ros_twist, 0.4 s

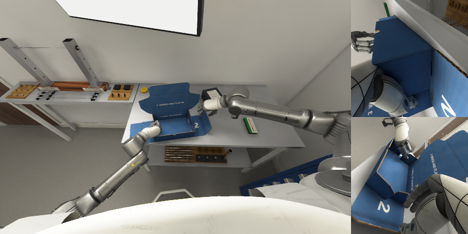R 571 -247 893, 24 -3 -97, 25 97 3, 30, tips 15 27 134, 25 74 135, 7 73 135, -11 74 131. L 583 77 828, 92 6 -39, -6 100 1, 0, tips 17 -43 134, 18 -55 135, 7 -48 68, -11 -47 60. Base. Head -6 53. Camera 125 -11 1489, 60 -6 -80, -11 -99 0

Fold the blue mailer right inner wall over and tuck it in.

right_twist: {linear: {x: -0.033, y: -0.146, z: -0.008}, angular: {x: 0.11, y: 0.45, z: -0.51}}
right_gripper: {position: 0.030}
right_thumb: {thumb_x: 0.000, thumb_y: 0.000, thumb_z: 0.000}
right_index: {index_x: 0.000, index_y: 0.000, index_z: 0.000}
right_middle: {middle_x: 0.000, middle_y: 0.000, middle_z: 0.000}
right_ring: {ring_x: 0.000, ring_y: 0.000, ring_z: 0.000}
left_twist: {linear: {x: 0.000, y: 0.000, z: 0.000}, angular: {x: 0.00, y: 0.00, z: 0.00}}
left_gripper: {position: 0.000}
left_thumb: {thumb_x: 0.000, thumb_y: 0.000, thumb_z: 0.000}
left_index: {index_x: 0.000, index_y: 0.000, index_z: 0.000}
left_middle: {middle_x: 0.000, middle_y: 0.000, middle_z: 0.000}
left_ring: {ring_x: 0.000, ring_y: 0.000, ring_z: 0.000}
cmd_vel: {linear: {x: 0.000, y: 0.000}, angular: {z: 0.000}}
head: {pan: 0.00, tilt: 0.00}
